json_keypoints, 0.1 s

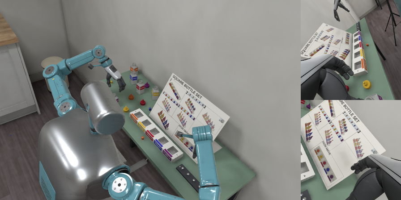R 498 -241 193, 0 0 -100, 92 39 1, 96, tips 15 -12 123, 21 106 124, 4 106 125. L 411 360 164, 0 0 -100, -44 90 0, 59, tips 15 -10 124, 21 -84 125, 4 -84 126. Base. Camera -148 -657 1092, 47 58 -66, 81 -59 6
{"right": {"points": [497.7, -241.6, 312.9, 444.7, -263.5, 192.6, 551.7, -218.6, 193.2], "thumb": [15.0, -12.0, 123.1], "index": [21.2, 105.6, 124.3], "middle": [4.1, 106.3, 125.3]}, "left": {"points": [411.7, 360.8, 283.5, 393.9, 395.9, 163.4, 428.6, 324.8, 163.6], "thumb": [15.0, -9.9, 124.0], "index": [21.1, -83.9, 125.3], "middle": [4.2, -84.1, 125.8]}, "base": [0.0, 0.0, 0.000]}

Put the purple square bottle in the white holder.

{"right": {"points": [497.7, -241.3, 313.0, 444.6, -263.3, 192.7, 551.6, -218.5, 193.2]}, "left": {"points": [411.0, 371.4, 257.5, 399.3, 408.8, 137.4, 421.7, 333.1, 137.6], "thumb": [14.9, -10.0, 123.9], "index": [21.0, -84.2, 125.3]}}
